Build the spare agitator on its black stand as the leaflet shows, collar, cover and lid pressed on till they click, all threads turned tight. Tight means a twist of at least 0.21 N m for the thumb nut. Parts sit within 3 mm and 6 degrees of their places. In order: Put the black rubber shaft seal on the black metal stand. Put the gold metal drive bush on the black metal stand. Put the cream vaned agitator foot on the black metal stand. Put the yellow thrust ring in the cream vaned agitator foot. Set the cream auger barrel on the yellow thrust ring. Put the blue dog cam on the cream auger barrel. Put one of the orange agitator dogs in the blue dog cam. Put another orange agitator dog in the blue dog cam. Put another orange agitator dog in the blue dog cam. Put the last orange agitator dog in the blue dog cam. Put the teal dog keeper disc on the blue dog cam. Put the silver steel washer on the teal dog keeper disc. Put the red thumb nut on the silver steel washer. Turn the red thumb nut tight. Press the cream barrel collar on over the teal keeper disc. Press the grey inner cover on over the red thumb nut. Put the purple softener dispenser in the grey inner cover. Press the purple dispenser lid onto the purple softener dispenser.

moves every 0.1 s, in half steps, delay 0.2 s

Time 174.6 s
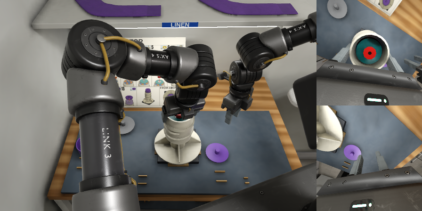C546 R562673395500600500572500570038e615572390 L513657385491594533597500526093e469565342

hold
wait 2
L501482494
L502460490
L501430488e498446473
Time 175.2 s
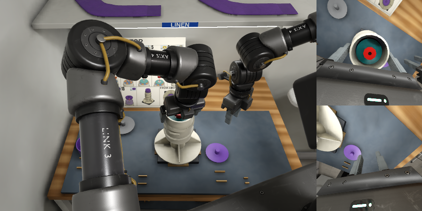C546 R562673395500600500572500570038e615572390 L513657386491594533597500526104e469565342

L492414488500500500492
L463422502
L432446521498500500483
L408480540496500499500
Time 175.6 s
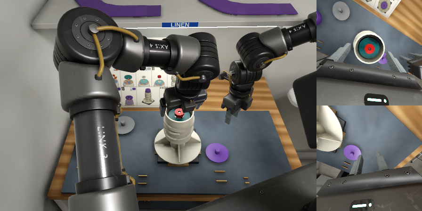C546 R562673395500600500572500570038e615572390 L513645384491594534597500526104e468556337

L402510549496500499490
L403534551496500499500
L408542550496500499489
L414552547
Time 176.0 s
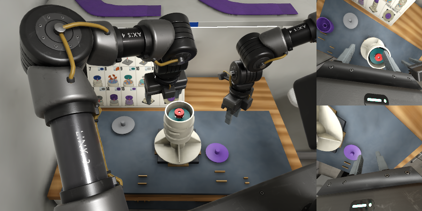C546 R562673395500600500572500570038e615572390 L495640391492595531597500526077e454557333

L417558546496500499490
L422566543e473548511
L426572542498500500490e479550512
L433582537498502500500e485558515
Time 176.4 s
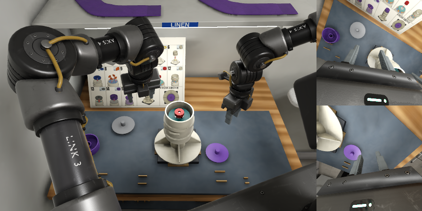C546 R562673395500600500572500570038e615572390 L478651401492596528597500525056e447567335

L440588534496500499493
L451594529
L463596523498500500497
L477592514
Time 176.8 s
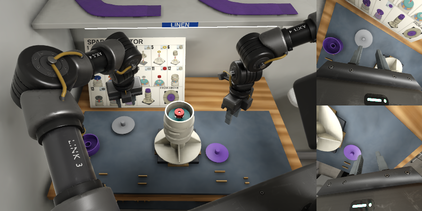C546 R562673395500600500572500570038e615572390 L464667408493596526597500525039e445580339

L486578509
L493560505
L498544502
L500524500
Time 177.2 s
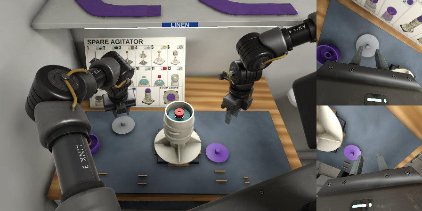C546 R562673395500600500572500570038e615572390 L460683411493597525597500525036e446589341

hold
hold
hold
hold
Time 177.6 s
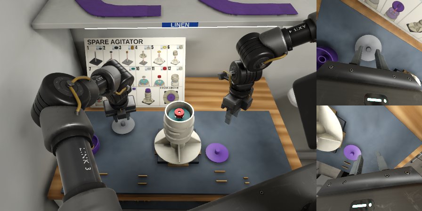C546 R562673395500600500572500570038e615572390 L459689411493597525597500525036e446594342

hold
L500516498
L500532498500500498500
L500540498
L498534500
L500520500
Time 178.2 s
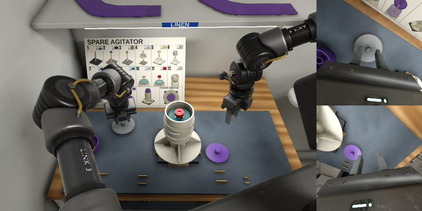C546 R562673395500600500572500570038e615572390 L460693411494597525597500525036e446596342

hold
hold
L500500500500500500472
hold
hold
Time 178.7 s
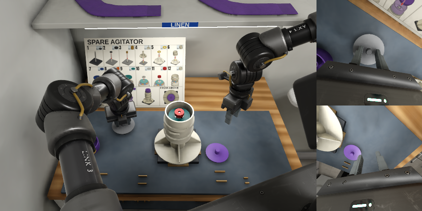C546 R562673395500600500572500570038e615572390 L459697411494597525597499525036e446599342

hold
hold
hold
hold
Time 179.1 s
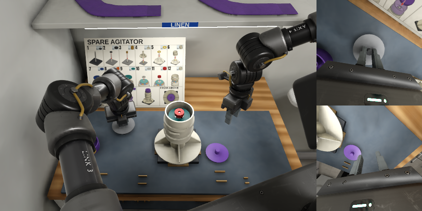C546 R562673395500600500572500570038e615572390 L459697411494597525597499525016e446599342

hold
L500478500
L500452498
L502418498e497436493
L505398495
L514382493
L521382488
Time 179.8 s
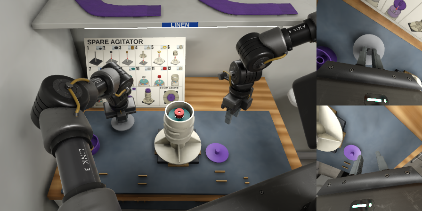C546 R562673396500600500572500570038e615572390 L460686411494597526597499525016e445589341

L534384485
L545388479
L559396472
L571406466
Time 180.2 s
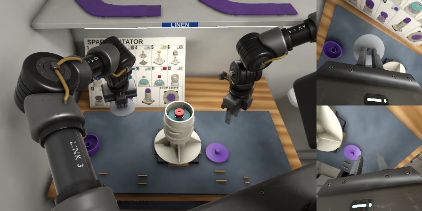C546 R562673395500600500572500570038e615572390 L463665409494596526597499525016e445577338

L584420460
L593432456
L602446454e548450494
L604460450
